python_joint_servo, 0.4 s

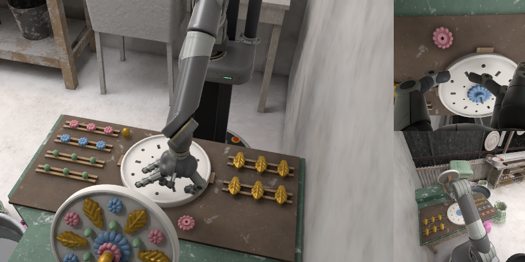R joints -6 41 -9 91 -8 58 75, 660 -5 863, -1 0 -100, -12 -99 0, 37, tips 0 -31 158, 30 125 157, 0 29 160, -30 124 157. Torso joints 713. Camera 1484 138 1959, -70 -8 -70, -16 99 4
arm.servo_j([-0.105, 0.710, -0.158, 1.585, -0.135, 1.014, 1.313])
arm.gripper.move(0.037)
arm.move_thumb(0.000, -0.031, 0.158)
arm.move_index(0.030, 0.125, 0.157)
arm.move_middle(0.000, 0.029, 0.160)
arm.move_ring(-0.030, 0.124, 0.157)
torso.move(0.713)

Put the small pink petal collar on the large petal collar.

arm.servo_j([-0.108, 0.901, -0.101, 1.283, -0.202, 1.128, 1.138])
arm.move_index(0.030, 0.124, 0.157)
arm.move_ring(-0.030, 0.124, 0.158)
